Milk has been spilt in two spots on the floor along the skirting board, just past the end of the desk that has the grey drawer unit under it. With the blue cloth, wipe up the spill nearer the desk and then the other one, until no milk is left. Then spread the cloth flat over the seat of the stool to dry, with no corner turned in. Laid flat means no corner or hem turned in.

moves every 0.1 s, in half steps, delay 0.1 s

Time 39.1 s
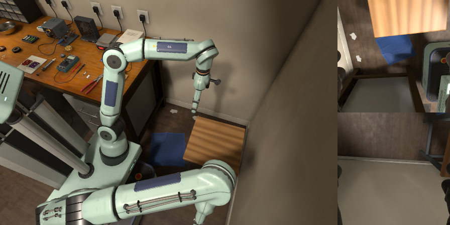C556 R527687276500600500538500592152t500408677i515590678m485590678e442641264 L535691400500600500462500408152t500592677i515409678m485409678e446623400

hold
L494512510500498500500t500496500i500504500m500504500
L487532522t500493500i500508500m500508500
L479552537500496500500t500490500i500510500m500510500
L471568549500492500500t500490500i500510500m500510500
L469578556500492500500t500491500i500510500m500510500
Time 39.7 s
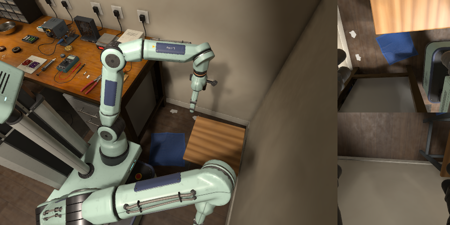C556 R527687276500600500538500592152t500408677i515590678m485590678e442641264 L531701407500600500465500406138t500581677i515421678m485421678e443623402

L469582554500492500500t500493500i500510500m500510500
L470586551502492499500t500494500i500510500m500510500
L472588551501492498500t500494500i500511500m500511500
L473588548499492498500t500493500i500511500m500511500
L475590546500492500500t500493500i500511500m500511500
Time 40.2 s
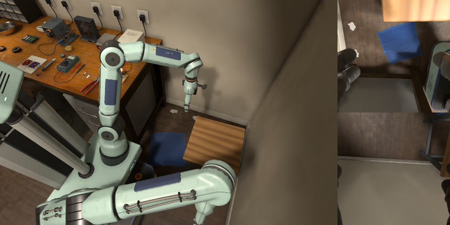C556 R527687276500600500538500592152t500408677i515590678m485590678e442641264 L523724421500600500472500404110t500570677i515437678m485437678e441623405

L476592543502494499500t500492500i500511500m500511500
L478594541502494499500t500492500i500511500m500511500
L479594539500492500500t500491500i500511500m500511500
L482596536500492500500t500491500i500511500m500511500
L484598533501494498500t500491500i500512500m500512500
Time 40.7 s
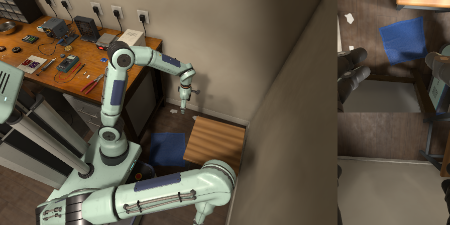C556 R527687276500600500538500592152t500408677i515590678m485590678e442641264 L517750432499600500479500402081t500557677i515454678m485454678e451627406

L485598531501494498500t500491500i500512500m500512500
L487600528502494499500t500491500i500505500m500505500
L490600525502494499500t500490500i500505500m500505500
L491602521501494498500t500489500
L492602519499494498500t500489500
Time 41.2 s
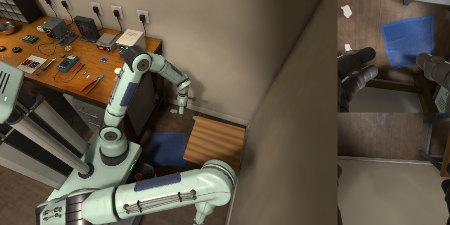C556 R527687276500600500538500592152t500408677i515590678m485590678e442641264 L514777439500600501484501401055t500542677i515465678m485465678e468637410

L496602516499496498500t500495499i500505499m500505499
L497602513501496498500t500488496i500511497m500511497
L499604511502494499500t500497499i500501499m500501499
L500604508t500500501i500497501m500497501
L502604508501496498500
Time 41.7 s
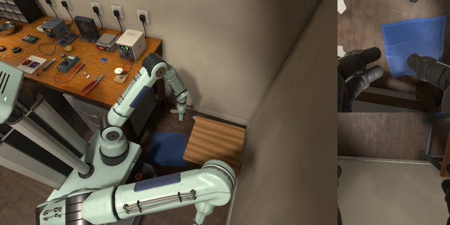C556 R527687276500600500538500592152t500408677i515590678m485590678e442641264 L513805442499600501489501401041t500533676i515469677m485469677e484656418

L502604508501496498500i500497501m500497501
L502604506499494498500
L502604506
L500602508501496498500
L502604506502496499500
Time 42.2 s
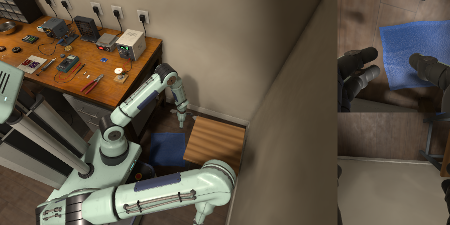C556 R527687276500600500538500592152t500408677i515590678m485590678e442641264 L514833444500600501493501400045t500535677i515467678m485467678e493679426

L502602506502494499500
L502598506
L502582506501496498500
L499566504
L501540504499498498500
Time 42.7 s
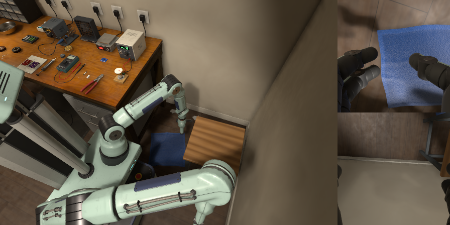C556 R527687276500600500538500592152t500408677i515590678m485590678e442641264 L514859446500600502497502400045t500535677i515467678m485467678e498702430

L501516502
hold
L499498498
hold
R500504500 L500504500
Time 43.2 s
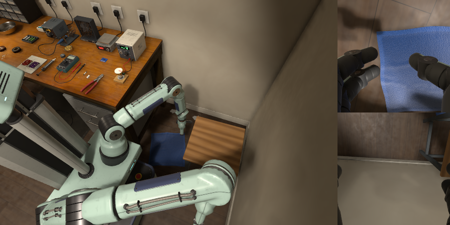C556 R527687276500600500538500592152t500408677i515590678m485590678e442641264 L514859446500600501497501400045t500535677i515467678m485467678e498704431

R500516500e500516500 L500516500e500516500
R500530500e500534500 L500530500e500532500
R500544500e499542498 L500544500e500544500
R500550500e497538497 L500550500e500550500
R499546498e498538499 L500546500e500546500
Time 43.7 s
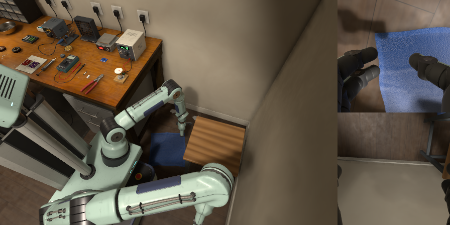C556 R527696276500600500538500592152t500408677i515590678m485590678e442648264 L514869446500600501497501400045t500535677i515467678m485467678e498713431

R499544498e498540499 L500544500e500544500
R498540501e498542501 L500540500e500540500
R500542500e500542500 L500542500e500542500
R500542500e500542500 L500540500e500540500
R500542500e500542500 L500540500e500542500
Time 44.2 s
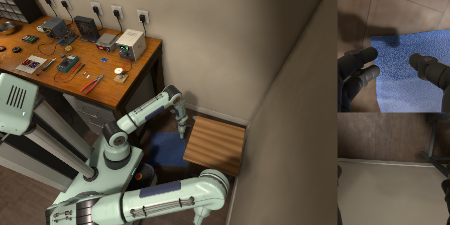C556 R527708276500600500538500592152t500408677i515590678m485590678e442659263 L514880446500600501497501400045t500535677i515467678m485467678e498724431

R498540501e500542500 L500540500e500540500
R500532500e502544501 L500534500e500534500
R500522500e503538505 L500522500e498522501
Le499506498
hold
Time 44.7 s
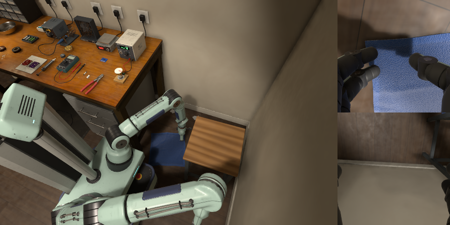C556 R527715276500600500538500592152t500408677i515590678m485590678e442669264 L514887446500600501497501400045t500535677i515467678m485467678e498732431

hold
hold
hold
hold
L499506502
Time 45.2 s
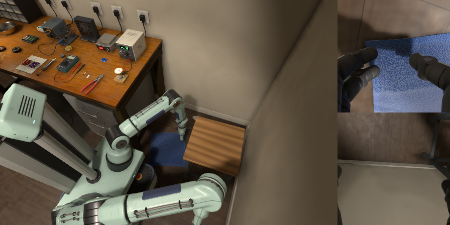C556 R527715276500600500538500592152t500408677i515590678m485590678e442668264 L514887446500600501497501400045t500535677i515467678m485467678e498732430

L497510503
L497512503
L499510502
L499512502
L501512502
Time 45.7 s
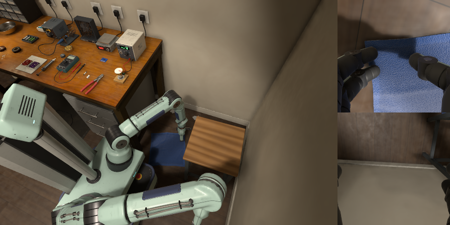C556 R527715276500600500538500592152t500408677i515590678m485590678e442668264 L514890447500600501497501400045t500535677i515467678m485467678e498734431

L500512500
L500510500
L500512500
L500512500
L500498500
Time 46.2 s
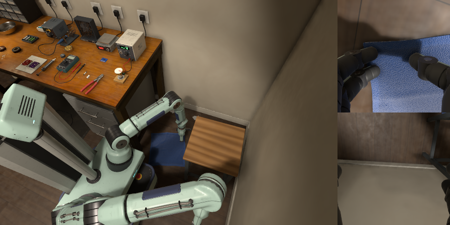C556 R527715276500600500538500592152t500408677i515590678m485590678e442668264 L514892447500600501497501400045t500535677i515467678m485467678e498737431

hold
hold
hold
hold
hold
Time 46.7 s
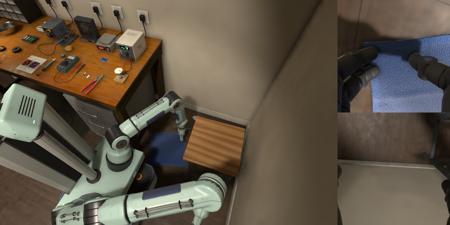C556 R527715276500600500538500592152t500408677i515590678m485590678e442668264 L514892447500600501497501400045t500535677i515467678m485467678e498736431

L500502500t500497500i500503500m500502500
Lt500495500i500505500m500505500
L500504500t500494500i500505500
Lt500494500i500505500m500505500
Lt500498500i500505500m500505500
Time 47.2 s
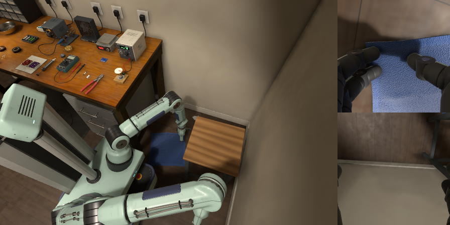C556 R527715276500600500538500592152t500408677i515590678m485590678e442668264 L514892447500600501497501400036t500530677i515472678m485471678e498736431

Li500505500m500505500
Li500505500m500505500
Li500506500m500506500
L498506501i500506500m500506500
Li500506500m500506500
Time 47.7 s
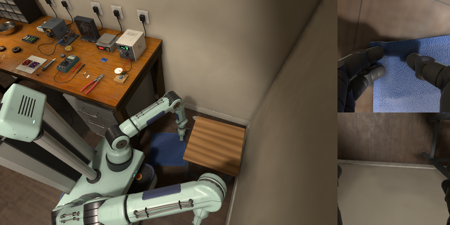C556 R527715276500600500538500592152t500408677i515590678m485590678e442668264 L514892447500600501497501400031t500531677i515479679m485478679e498736431

L498504501i500506500m500506500
Lt500499499i500506499m500506499
Li500506499m500506499
Li500506500m500506500
L499504498i500505500m500505500
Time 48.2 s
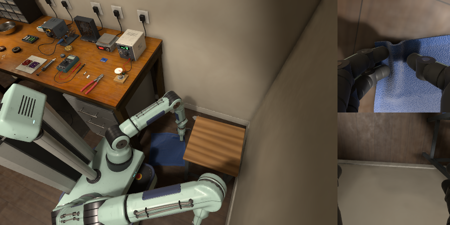C556 R527715276500600500538500592152t500408677i515590678m485590678e442668264 L514892447500600501497501400024t500532677i515485678m485484678e498736432

Lt500499500i500505500m500505500
L499506498t500500501i500506499m500506499
Lt500500501i500506500m500506500
Lt500499500i500506500m500506500
Li500505500m500506500
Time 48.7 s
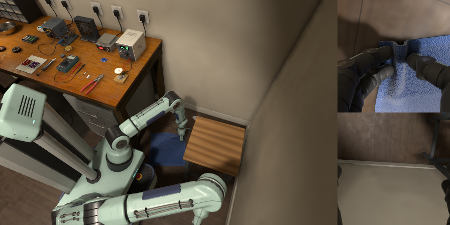C556 R527715276500600500538500592152t500408677i515590678m485590678e442668264 L514892447500600501497501400018t500532677i515492679m485491679e498736432

Lt500500499i500506499m500507499
Lt500496499i500503499m500503499
L499504496t500484496i500510495m500510495
Lt500474491i500517491m500517491
L500504500t500471488i500520489m500520489
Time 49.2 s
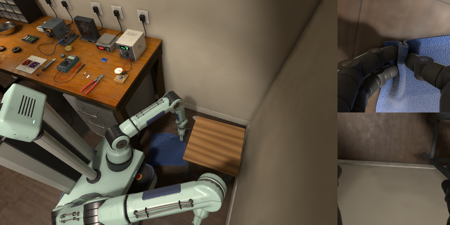C556 R527715276500600500538500592152t500408677i515590678m485590678e442668264 L514893447500600501497501400000t500521674i515500676m485500675e498737431

Lt500477490i500519490m500517491
hold
hold
L494494524506500500500t500477490m500517491
L488490549511500501500
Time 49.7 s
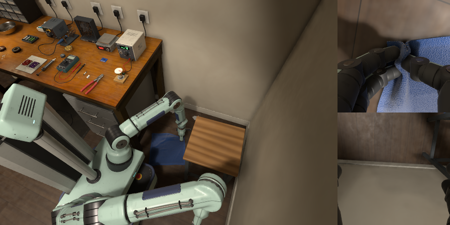C556 R527715276500600500538500592152t500408677i515590678m485590678e442668264 L513892449500600503497503400000t500521674i515501676m485501675e498736431

L483490571515498502500
L481494584518498504500
L480496590519500503500
L478498590519500503500i500519490
L478498590519498503500
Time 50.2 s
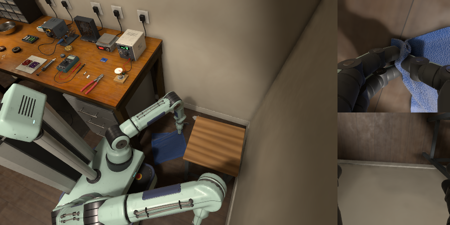C556 R527715276500600500538500592152t500408677i515590678m485590678e442668264 L507891473497598519498519402000t500521674i515500676m485501675e498738431

L481498592521498503500
L480498590521500503500t500477490
L480496590519500503500
L478496590519500503500
L479498586519500503500
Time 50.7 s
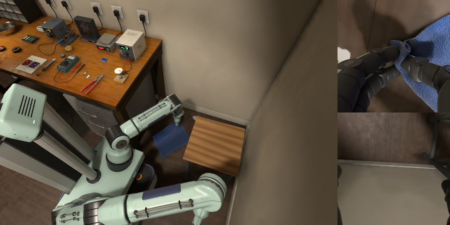C556 R527715276500600500538500592152t500408677i515590678m485590678e442668264 L502890496494594535498535406000t500520674i515500676m485501676e498746432

L484500574516500504500
L490498563513500503500m500518490
L489498554511502503500
L491498552509504502500t500477490
L492500550507504502500
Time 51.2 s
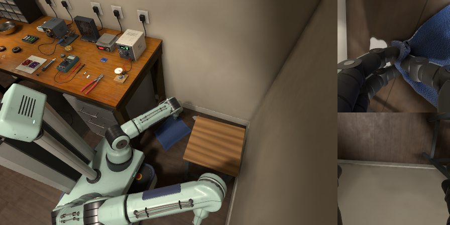C556 R527715276500600500538500592152t500408677i515590678m485590678e442668264 L498889514492589545495545411000t500520674i515500677m485501676e496754433

L493500552509502502500
L493500552509502502500
L495500551507504502500
L493498552507504504500
L492502550507502504500
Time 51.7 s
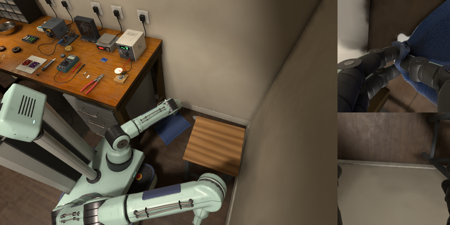C556 R527715276500600500538500592152t500408677i515590678m485590678e442668264 L497889527491586550492550414000t500520674i515500677m485501676e492761436

L494500549507502502500
L493500545506504500500
L496498526
L498500509
hold
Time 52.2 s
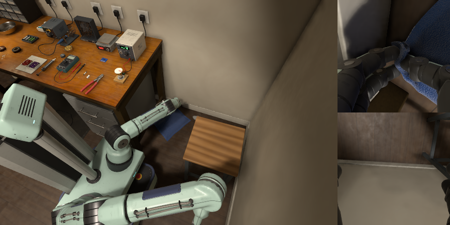C556 R527715276500600500538500592152t500408677i515590678m485590678e442668264 L496889536491584554490553416000t500520674i515500677m485501676e488766439

hold
hold
L517500494499506498500
L533500485499512496500
L543500483499516496500
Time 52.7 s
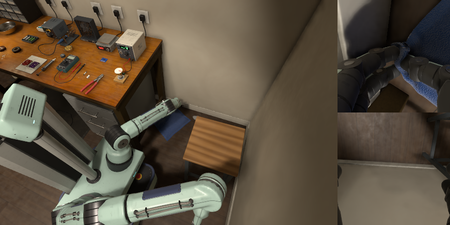C556 R527715276500600500538500592152t500408677i515590678m485590678e442668264 L500890534496584554486553416000t500520674i515500677m485501676e488765439

L541500481499516496500
L541500481497516495500
L543500483497516495500
L543500484497516495500
L545500482498518494500
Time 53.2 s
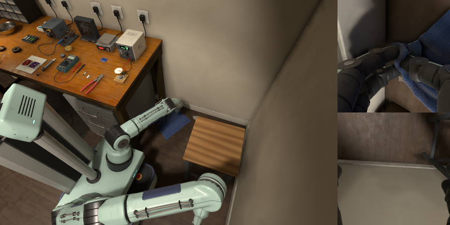C556 R527715276500600500538500592152t500408677i515590678m485590678e442668264 L511890529506585552477552418000t500520674i515500677m485501676e488762440

L550498479498518494500
L559500474497520497500
L567502472497522497500
L571502471497522497500
L572500469498522499500
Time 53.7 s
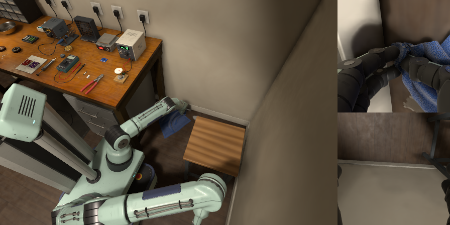C556 R527715276500600500538500592152t500408677i515590678m485590678e442668264 L527890523518586548463551422000t500520674i515500677m485501676e488761440

L575498470498522499500
L569500472499518496500
L560500476502516493500
L556500475503512489500
L550500479505510488500
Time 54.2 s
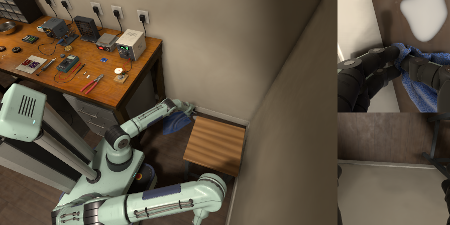C556 R527715276500600500538500592152t500408677i515590678m485590678e442668264 L546890515530584545454554430000t500520674i515500677m485501676e490764438

L550500477505508488500
L550498477505508486500
L550498479507508486500
L548500479507508488500
L548500477507508488500
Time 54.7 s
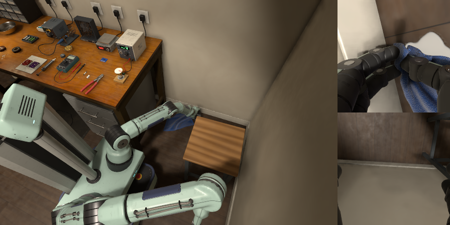C556 R527715276500600500538500592152t500408677i515590678m485590678e442668264 L559890510541578547455562436000t500520674i515500677m485501676e492767434

L550498479507508486500
L550500479507508486500
L548502479507508488500
L548498477507510488500
L547500473506510490500
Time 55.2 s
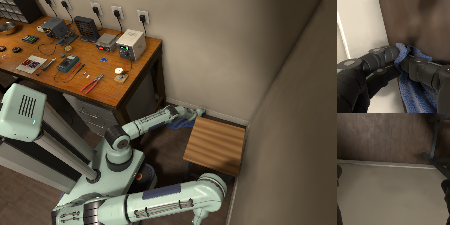C556 R527715276500600500538500592152t500408677i515590678m485590678e442668264 L572889504553570548458571443000t500520674i515500677m485501676e493774429

L548500469505512495500
L548500463506514498500
L544500462506514500500
L541502458507516502500
L541500458507516504500
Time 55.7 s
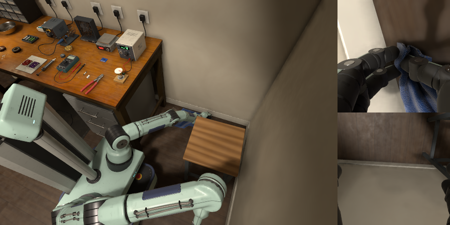C556 R527715276500600500538500592152t500408677i515590678m485590678e442668264 L584889494560567544452574452000t500520674i515500677m485501676e495779424

L537498461507514504500
L523500475
L508500492
hold
L500500500
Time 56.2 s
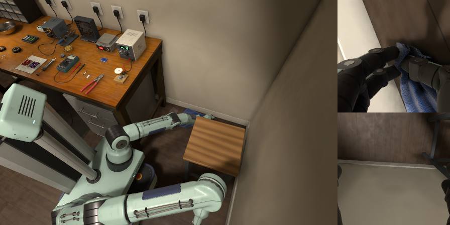C556 R527715276500600500538500592152t500408677i515590678m485590678e442668264 L589889489561567543448574458000t500520674i515500677m485501676e497780421

L496500501
L475500509497496503500
L451500519492490508500
L429500529488486511500
L415502532485484512500
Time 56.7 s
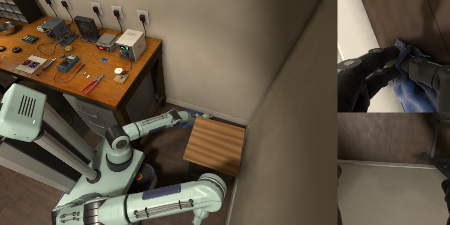C556 R527715276500600500538500592152t500408677i515590678m485590678e442668264 L580889492555572543448570451000t500520674i515500677m485501676e498773424

L408502534485482514500
L407500533487480514500
L408500534489480513500
L408500536491478513500
L408500536495478512500
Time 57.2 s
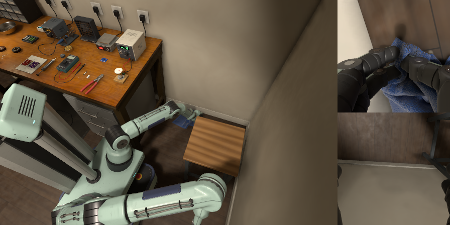C556 R527715276500600500538500592152t500408677i515590678m485590678e442668264 L555890501539582543451558434000t500520674i515500677m485501676e495760433

L410500536497478511500
L410502534497478511500
L410500536499478511500
L412500535499478511500
L414500535499478511500
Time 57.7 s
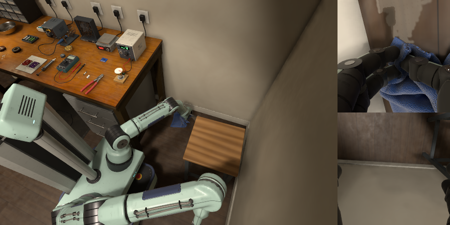C556 R527715276500600500538500592152t500408677i515590678m485590678e442668264 L531890511522586547461552424000t500520674i515501677m485501676e494756435

L417500532501478510500
L423500530500480508500m500518490
L427500529500482508500
L428500531503482510500
L433500528503484510500
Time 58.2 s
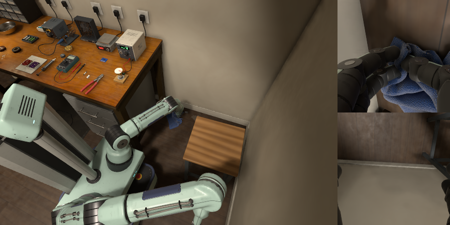C556 R527715276500600500538500592152t500408677i515590678m485590678e442668264 L509890519507587550471549418000t500520674i515501677m485501676e492756437

L439500526500486508500
L444500523500488506500
L455500518502490506500
L461500516502490506500
L461500516499490504500
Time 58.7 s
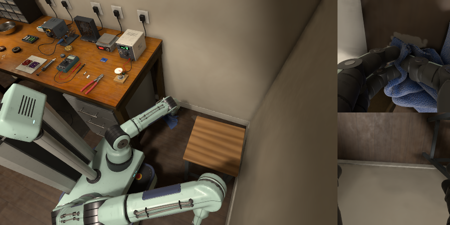C556 R527715276500600500538500592152t500408677i515590678m485590678e442668264 L495890525496586550477548415000t500520674i515501676m485501676e491758438

L461498516499492504500
L465498515501494504500
L478500510
L491500504501498502500
hold
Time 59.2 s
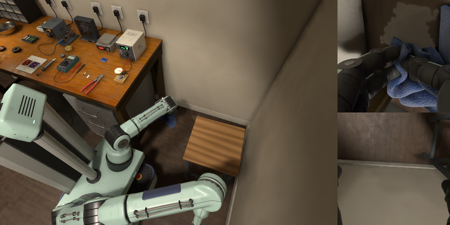C556 R527715276500600500538500592152t500408677i515590678m485590678e442668264 L488890528491586550480547414000t500520674i515501676m485501676e489759440

hold
hold
hold
hold
hold
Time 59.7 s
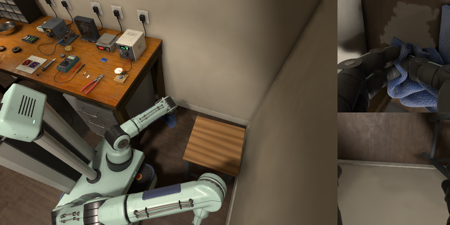C556 R527715276500600500538500592152t500408677i515590678m485590678e442668264 L488890528491586550480547414000t500520674i515501676m485501676e489759440

L524500496499504496500
L546500492500508492500
L556498492500510492500
L558498493500512492500
L558498493499512490500
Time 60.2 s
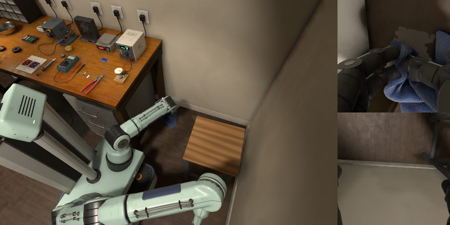C556 R527715276500600500538500592152t500408677i515590678m485590678e442668264 L499890526499587550476548416000t500520674i515501677m485501676e489758440

L556500492499510490500
L558500491500512492500
L559500489500512494500
L562500486498514494500
L572498483498518494500
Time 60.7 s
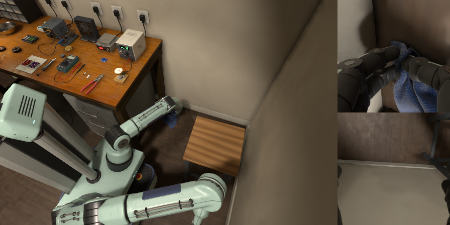C556 R527715276500600500538500592152t500408677i515590678m485590678e442668264 L515890523511587549470550418000t500520674i515501677m485501676e489758440

L576498482499520496500
L577500480499522496500
L577500480499522496500
L575500480501520496500
L573500477502518493500
